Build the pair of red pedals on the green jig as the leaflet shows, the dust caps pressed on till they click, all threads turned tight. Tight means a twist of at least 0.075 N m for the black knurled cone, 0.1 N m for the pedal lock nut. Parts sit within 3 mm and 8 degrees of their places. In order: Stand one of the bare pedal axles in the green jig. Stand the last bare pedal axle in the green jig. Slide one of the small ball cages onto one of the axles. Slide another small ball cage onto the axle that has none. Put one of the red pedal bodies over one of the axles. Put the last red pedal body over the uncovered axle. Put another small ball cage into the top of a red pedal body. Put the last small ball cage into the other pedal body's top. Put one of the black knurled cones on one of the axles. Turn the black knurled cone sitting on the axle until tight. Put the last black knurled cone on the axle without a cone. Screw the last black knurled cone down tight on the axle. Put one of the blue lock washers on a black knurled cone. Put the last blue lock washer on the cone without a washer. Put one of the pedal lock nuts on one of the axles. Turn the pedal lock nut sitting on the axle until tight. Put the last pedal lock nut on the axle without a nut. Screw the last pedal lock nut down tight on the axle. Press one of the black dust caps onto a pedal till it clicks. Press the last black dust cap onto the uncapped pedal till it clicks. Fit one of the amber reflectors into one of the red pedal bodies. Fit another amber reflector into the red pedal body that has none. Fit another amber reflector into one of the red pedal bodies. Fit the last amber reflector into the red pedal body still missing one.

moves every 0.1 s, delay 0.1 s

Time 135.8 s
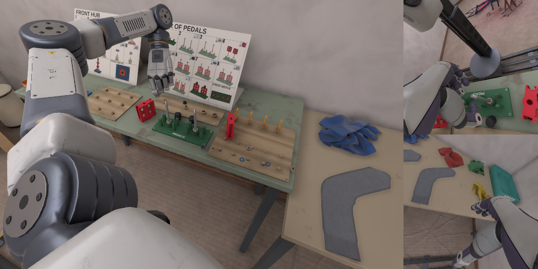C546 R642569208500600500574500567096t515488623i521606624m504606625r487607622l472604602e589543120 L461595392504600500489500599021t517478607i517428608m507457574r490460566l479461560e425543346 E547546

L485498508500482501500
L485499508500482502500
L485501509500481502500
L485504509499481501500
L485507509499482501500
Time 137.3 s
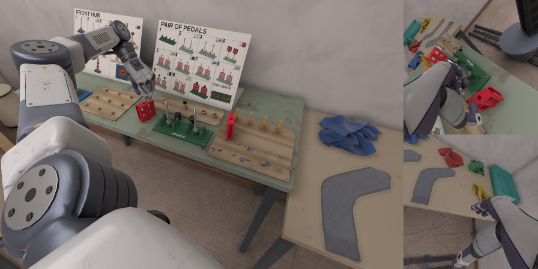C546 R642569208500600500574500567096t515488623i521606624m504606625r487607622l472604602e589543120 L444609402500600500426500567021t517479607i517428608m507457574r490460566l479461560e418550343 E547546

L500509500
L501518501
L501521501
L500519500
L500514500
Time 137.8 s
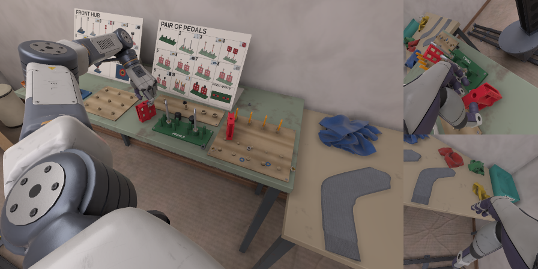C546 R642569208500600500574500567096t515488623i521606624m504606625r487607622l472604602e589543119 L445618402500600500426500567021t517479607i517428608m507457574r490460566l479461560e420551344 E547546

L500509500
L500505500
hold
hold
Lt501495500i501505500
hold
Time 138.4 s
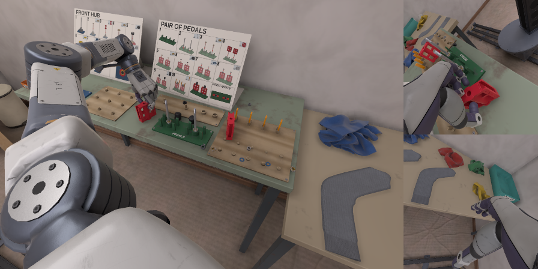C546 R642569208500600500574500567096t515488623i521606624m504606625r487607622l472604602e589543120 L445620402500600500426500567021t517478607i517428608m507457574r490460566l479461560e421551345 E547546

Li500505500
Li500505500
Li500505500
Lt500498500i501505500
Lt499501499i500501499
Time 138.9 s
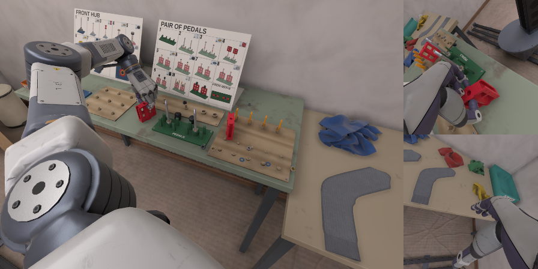C546 R642569208500600500574500567096t515488623i521606624m504606625r487607622l472604602e590543120 L445620402500600500426500567013t518474607i518436608m507457574r490460566l479461560e421551345 E547546

Lt500498498i501502498m500500499r500500499l500499499
Lt500496498i500504498m500500497r500500497l500500497
Lt501495498i501504498l501500497
Lt501494499i501505499m500500497r500500497l501500497
Li501505499m500500497r500500497l501499497
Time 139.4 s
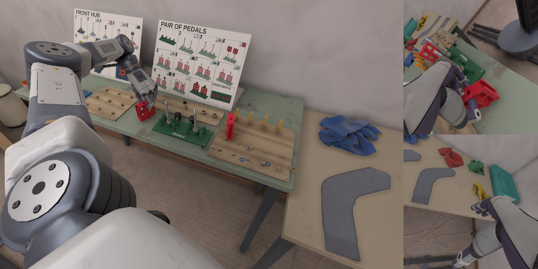C546 R642569208500600500574500567096t515488623i521606624m504606625r487607622l472604602e590543120 L445620402500600500426500567009t518471605i518438606m507457571r490460563l479461557e421551345 E547546

Lt500495499m500500497
Lt500495498i500506498m500500497r500500497l500500498
Lt500495498i501507498m500500497r500500497l500500498
L501498500m500500497l500500498
L503492499500502500500
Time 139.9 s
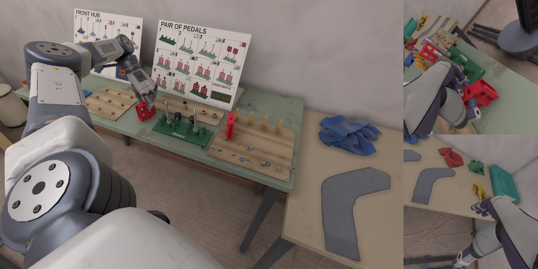C546 R642569208500600500574500567096t515488623i521606624m504606625r487607622l472604602e590543120 L445619402500600500426500567008t518470606i518438608m507456566r491460559l479460553e421551345 E547546

L506483497500504500500i501507497m500500497r500499498l500499498
L513472493500510500500
L520462489499515500500
L525457487499517500500m500498499r499498499l500499499
L525457487499517500500
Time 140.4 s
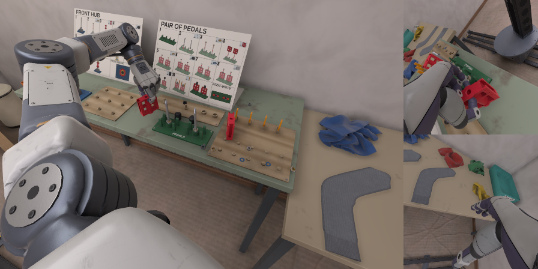C546 R642569208500600500574500567096t515488623i521606624m504606625r487607622l472604602e590543120 L451606398500600500439500579008t518470607i518438608m507456563r491459557l479459551e420548344 E547546

L520465489499515500500
L515473492499511500500
L513478493499509500500
L514479493499509500500e507487502
L517477491499512500500e511474503
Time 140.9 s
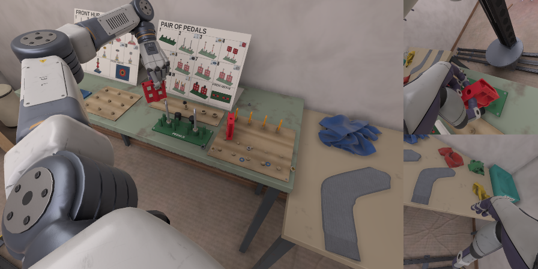C546 R642569208500600500574500567096t515488623i521606624m504606625r487607622l472604602e590543119 L462589393500600499460501592009t518470607i518438608m507455563r490458556l478459551e423544345 E547546

L521474489499515500500e515463501
L523476488499516501500e517466500
L525483487500517501500e517474501
L526492486500518500500e517482503
L526498487499518500500e518487504
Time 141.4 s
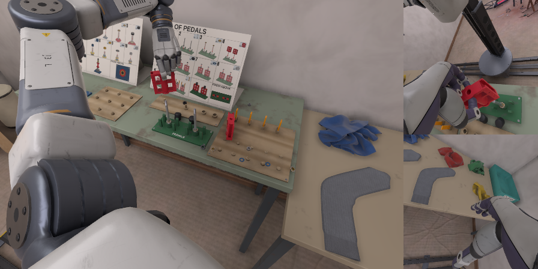C546 R642569208500600500574500567096t515488623i521606624m504606625r487607622l472604602e589543120 L472579387498600499486501599009t518470607i518438608m507455563r490458556l478459551e431529347 E547546

L525502487498519501500e520491505
L526505486498519501500e520495506
L526508486499518500500e517500506
L526510486500518500500e518500506
L525511487500518500500e519501506
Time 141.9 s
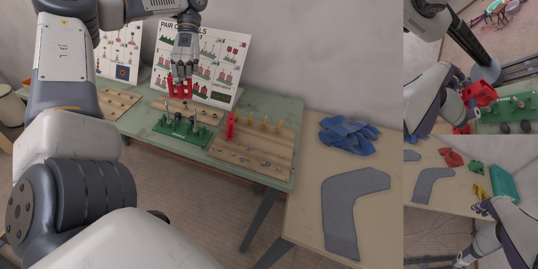C546 R642569208500600500574500567096t515488623i521606624m504606625r487607622l472604602e589543120 L486581380497600497519503598009t518470607i518438608m507455563r490458556l478459551e441527349 E547546

L523509488499517500500e518503506
L517506491499512500500e513504505
L508503496
hold
hold
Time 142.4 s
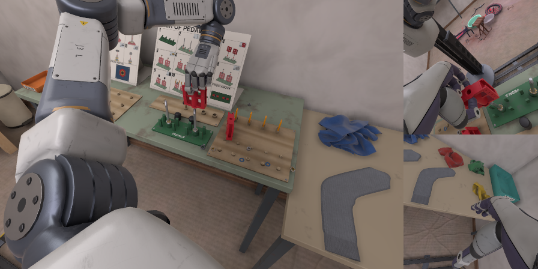C546 R642570208500600500574500567096t515488623i521606624m504606625r487607622l472604602e589543120 L494585375496600497539504592009t518470607i518438608m507455563r490458556l478459551e447528351 E547546

hold
hold
L500505500500501501500
L500511500500502502500
L500512500e502509503
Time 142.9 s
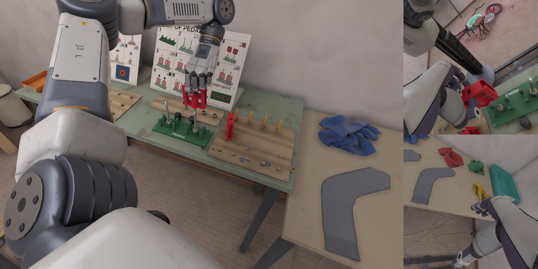C546 R642569208500600500574500567096t515488623i521606624m504606625r487607622l472604602e589543120 L494587375495600497540505591009t518470607i518438608m507455563r490458556l478459551e447528351 E547546

L500511501e500510503
L499514501
L500520500501500500500
L500526499
L500529500e501516504
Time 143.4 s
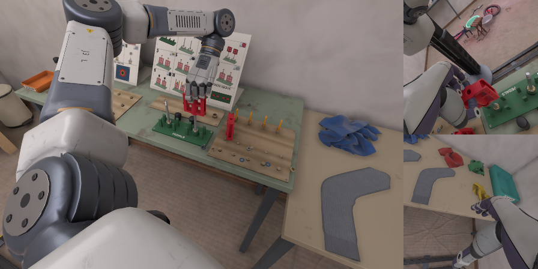C546 R642569208500600500574500567096t515488623i521606624m504606625r487607622l472604602e589543120 L494595375494600498541504591009t518470607i518438608m507455563r490458556l478459551e448534353 E547546

L500530501
L500528501
L500521500
L500515499
L500511500
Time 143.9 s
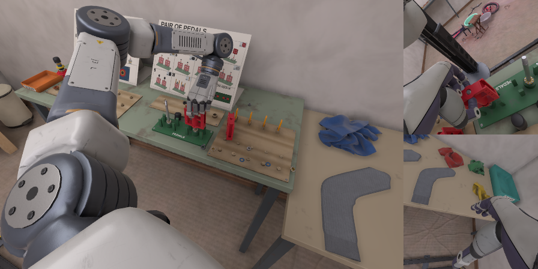C546 R642569208500600500574500567096t515488623i521606624m504606625r487607622l472604602e589543119 L494610375494600498541504591009t518470607i518438608m507455563r490458556l478459551e449540354 E547546

L500510500
L500507500
hold
hold
Lt500497499i501506497
Lt500499499i500502499
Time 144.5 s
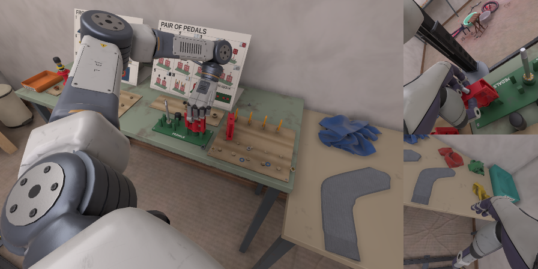C546 R642569208500600500574500567096t515488623i521606624m504606625r487607622l472604602e589543120 L494612376494600498541504591009t518470607i518438608m507455563r490458556l478459551e449541354 E547546

Lt500501500i500499500
Lt500504500i500497500
Lt499506501i499495500
Lt499507500i499493500m500501505r500500503l500500503
Lt499503500i499495500m500502507r500501504l500501503
Lm500502507r500502507l501502506
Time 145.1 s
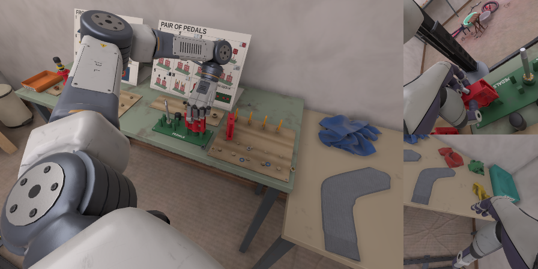C546 R642569208500600500574500567096t515488623i521606624m504606625r487607622l472604602e589543120 L494613375494600498541504591019t517477607i517431608m507455565r490458558l478459552e449541354 E547546

Lm500500506r500500504l500501503
Lm500500505r500500504
Lr500500502l500500502
Lr500500502
Lr500500502
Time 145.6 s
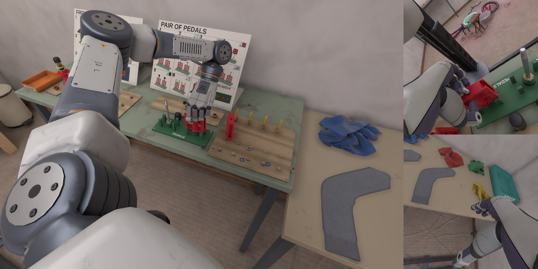C546 R642569208500600500574500567096t515488623i521606624m504606625r487607622l472604602e589543120 L494613375494600498541504591018t517477607i517430608m507457574r490459564l478460558e449541354 E547546

L501498500l501500502
L502488500r500501501
L503477499500499500500t500502500i500498500
L504476499500495500500e498490498
L506483500500490500500
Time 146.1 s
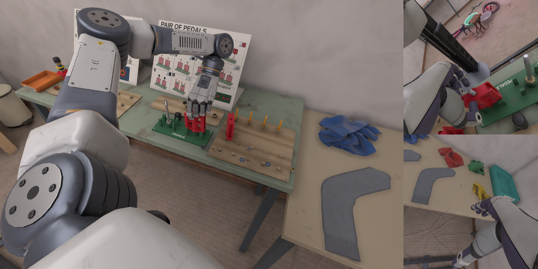C546 R642569208500600500574500567096t515488623i521606624m504606625r487607622l472604602e589543120 L495605375494600498538504592020t517478607i517428608m507457574r490460566l479460559e448538354 E547546

L509491501500485500500l500501500
L510498501500482499500
L510500502500481499500
L510500501500482499500
L510500501501481499500
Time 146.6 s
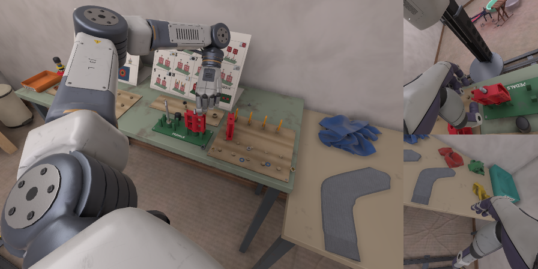C546 R642569208500600500574500567096t515488623i521606624m504606625r487607622l472604602e589543119 L501603376496600496505504600021t517478607i517428608m507457574r490460566l479461559e447539354 E547546

L510500501501481499500
L510500501500481500500
L510500501500482500500
L510501501501482499500e490508499
L510501501501482499500e488510498
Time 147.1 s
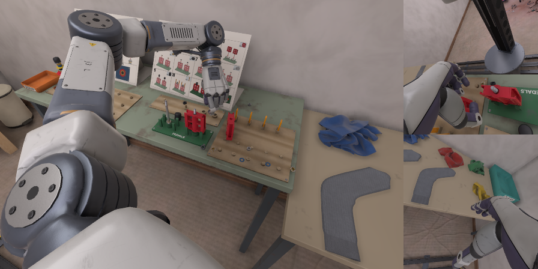C546 R642570208500600500574500567096t515488623i521606624m504606625r487607622l472604602e589543120 L506603376498600497471503596021t517478607i517428608m507457574r490460566l479461559e444541353 E547546

L510501501501481499500
L511501501501481499500
L511501501501481499500
L510502501500482500500
L510502500500482500500
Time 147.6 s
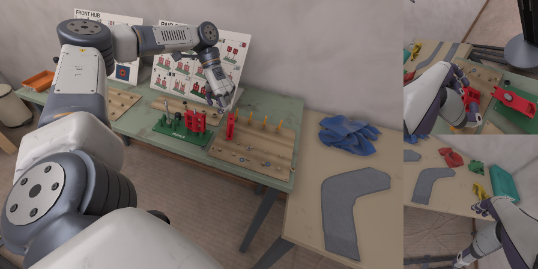C546 R642569208500600500574500567096t515488623i521606624m504606625r487607622l472604602e589543120 L512604377499600497443502582021t517478607i517428608m507457574r490460566l479461559e438543352 E547546

L510502501501482499500
L510502501501481499500
L510503501501481500500
L510503501501482500500e491498496
L511503500501482500500
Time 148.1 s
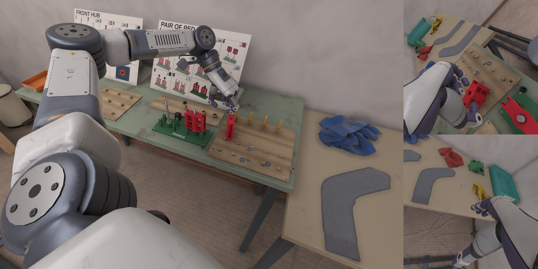C546 R642569208500600500574500567096t515488623i521606624m504606625r487607622l472604602e589543120 L518605377500600498417501555021t517478607i517428608m507457574r490460566l479461559e434544350 E547546

L511503500501481500500
L510503501501481500500
L510503501501482499500
L510503501501482499500
L510503501501481500500
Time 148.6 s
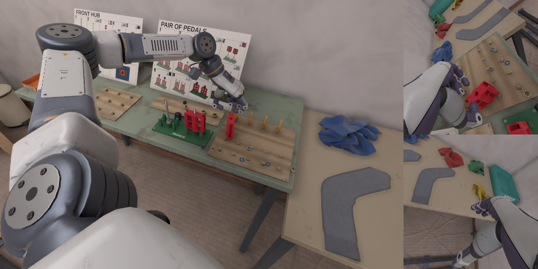C546 R642569208500600500574500567096t515488623i521606624m504606625r487607622l472604602e590543120 L523607378501600500404501527021t517478607i517428608m507457574r490460566l479461559e430544349 E547546

L510503501500483501500
L507502500500489500500
hold
hold
hold
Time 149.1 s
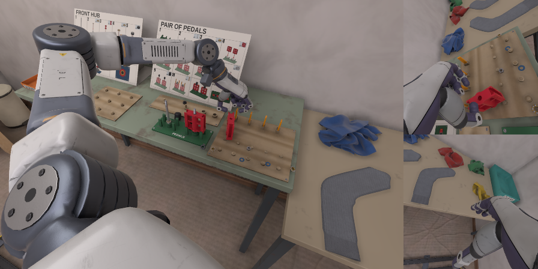C546 R642569208500600500574500567096t515488623i521606624m504606625r487607622l472604602e590543120 L526608378500600500401500510021t517478607i517428608m507457574r490460566l479461559e430544349 E547546

L499509500
L499519500
L500522501
L500519501
L500514500
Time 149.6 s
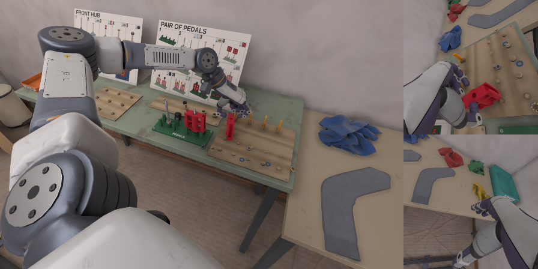C546 R642569208500600500574500567096t515488623i521606624m504606625r487607622l472604602e589543119 L525616378500600500401500511021t517478607i517428608m507457574r490460566l479461559e431546349 E547546

L500510499
L500505500
hold
hold
Lt500495500i500505500
hold
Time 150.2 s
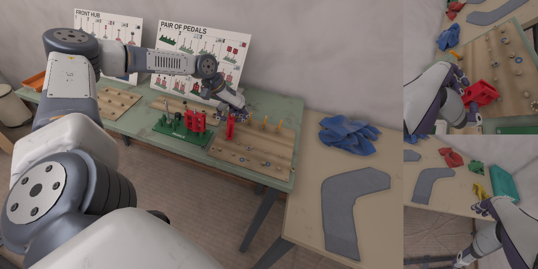C546 R642569208500600500574500567096t515488623i521606624m504606625r487607622l472604602e589543120 L525618378500600500401500511021t517478607i517428608m507457574r490460566l479461559e431547350 E547546

Li501505500
Li501506500
Li501505500
Lt500498500i500506500
Lt500500499i500501499
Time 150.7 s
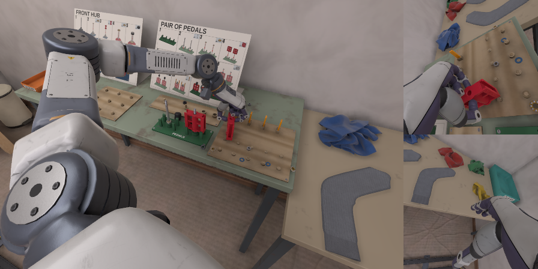C546 R642569208500600500574500567096t515488623i521606624m504606625r487607622l472604602e589543120 L525618378500600500401500511013t517474607i518436609m507457574r490460566l479461559e431547350 E547546

Lt500497498i500503498m500500498r500500498l500499498
Lt501495497i501504496m500500497r500500497l501500497
Li501504497m500500497l501499497
Lt501494498i501506498m500500497r500500497l501499497
Lt500496499m500500497r500500497
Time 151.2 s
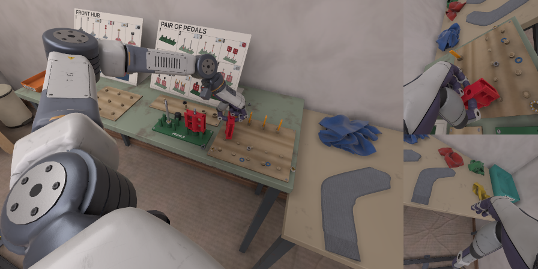C546 R642569208500600500574500567096t515488623i521606624m504606625r487607622l472604602e589543120 L525618378500600500401500511009t518471605i518438606m507457571r490460563l479461556e431547350 E547546

Lt500496499m500500497l500500498
L500498500i501506498m500500497r500500497l500500498
L497492500500498500500m500500497l500500498
L493483501500496500500
L484472503500491500500m500500497r500499498l500499498
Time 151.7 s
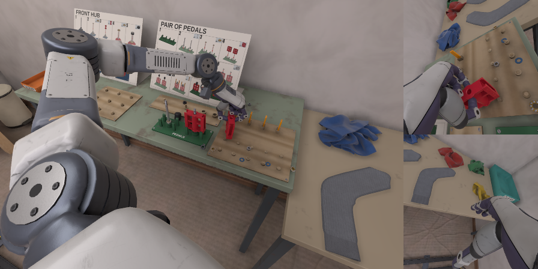C546 R642569208500600500574500567096t515488623i521606624m504606625r487607622l472604602e589543119 L524615378500600500400500508008t518470606i518438608m507456566r490460559l479460553e429546348 E547546

L476464504500486500500
L470458505500482499500
L469456505499481499500m500499499r500499499l500499499
L469457505499481500500
L470458505500482500500
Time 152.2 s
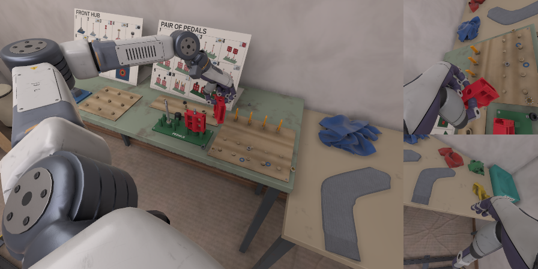C546 R642569208500600500574500567096t515488623i521606624m504606625r487607622l472604602e590543120 L511596380502600500402502480008t518470606i518438608m507456563r490459557l478458551e413551339 E547546

L470462506500482500500i501507497m500499499r499499499
L469467506499482499500
L469477505499482499500
L469486505500481500500
L470494505500481500500
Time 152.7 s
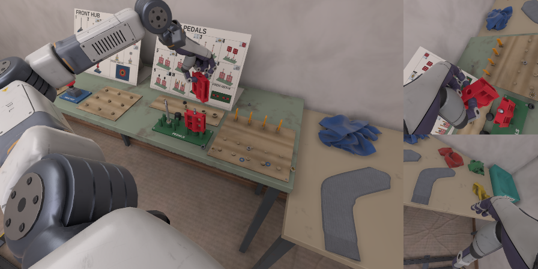C546 R642569208500600500574500567096t515488623i521606624m504606625r487607622l472604602e590543120 L493579384503600500416503446008t518470606i518438608m507455562r490458556l478458551e404557331 E547546

L470500506500482500500e489518486
L470505505500482500500
L470508505500482499500
L469510505500482499500
L469510506501482500500
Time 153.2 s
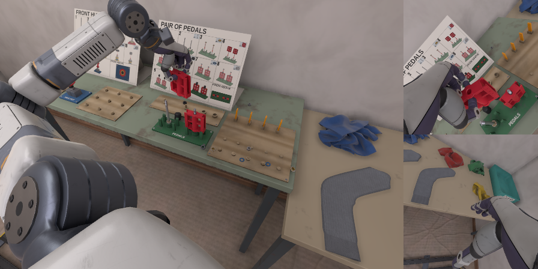C546 R642569208500600500574500567096t515488623i521606624m504606625r487607622l472604602e589543119 L478581386504600501436504423008t518470606i518438608m507455562r490458556l478458551e398566323 E547546

L472510505501483500500
L476508504500485500500
L485505502500491500500
hold
hold
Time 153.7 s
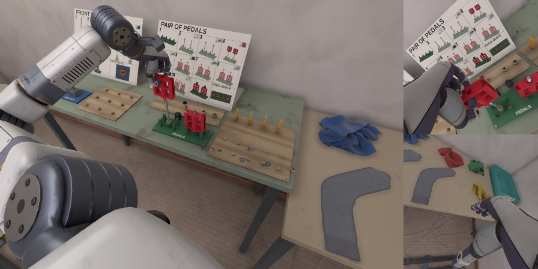C546 R642569208500600500574500567096t515488623i521606624m504606625r487607622l472604602e590543120 L466585388505600503457505410008t518470606i518438608m507455562r490458556l478458551e395570317 E547546

hold
hold
L500506501499501499500e501505499
L501512501498501498500
L501513501498501498500
